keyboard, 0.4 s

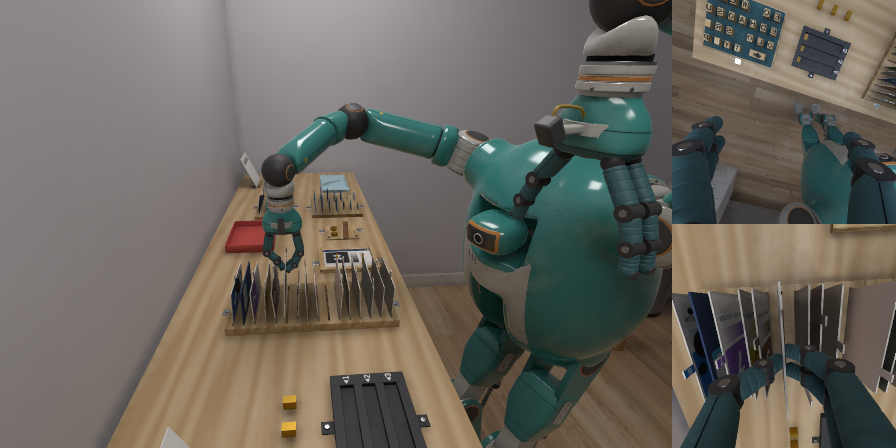R -121 447 781, 1 100 1, 100 -1 8, 0, tips 0 -7 144, 12 6 146, -12 7 146. L 266 174 381, 0 100 0, -34 0 94, 126, tips 0 75 145, 12 -74 147, -12 -74 147. Base. Camera 580, 0 40 92, 100 0 0

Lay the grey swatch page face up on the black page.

R> a2 r40 w8
